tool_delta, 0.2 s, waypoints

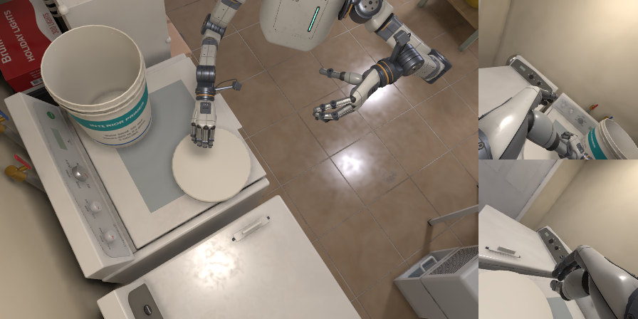R 3 1053 458, 0 84 -55, 1 -55 -84, 4, tips 15 37 124, 21 56 125, 4 56 125, -12 57 122, -28 59 109. L 277 717 464, -92 36 19, 20 -1 98, 96, tips 15 12 123, 21 -106 124, 4 -106 125, -13 -107 122, -28 -104 102. Camera 2167, 9 93 35, 99 -10 0

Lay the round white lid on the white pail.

R507497535527491520500t501500499i501500500m500500500r500500500 L500500500
